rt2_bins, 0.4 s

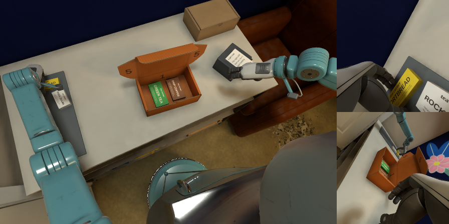R 432 -248 892, 35 -4 -94, 35 93 9, 35, tips 15 22 124, 21 72 126, 4 72 125. L 659 482 776, -1 29 -96, -100 -3 0, 57, tips 15 -11 125, 21 -83 126, 4 -83 126. Base. Camera 207 145 1454, 28 -17 -95, -30 -95 8

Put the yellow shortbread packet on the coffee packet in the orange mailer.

0 128 128 128 128 128 128 163 128 128 128 128 128 128 128 128 128 128 128 127 128 128 128 125 128 125 128 128 132 128 128 132 128 128 128 128
